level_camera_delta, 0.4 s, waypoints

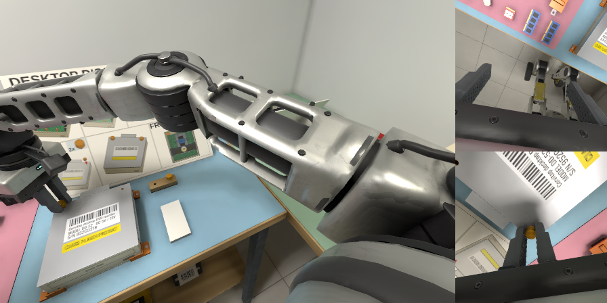R -354 337 255, -1 100 0, -9 0 -100, 14. L -407 137 6, 0 100 0, 77 0 64, 110. Head -40 38. Camera 393, 0 62 79, 100 0 0

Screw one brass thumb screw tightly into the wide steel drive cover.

R501501501499611500494 L500500500500498500500 E501500
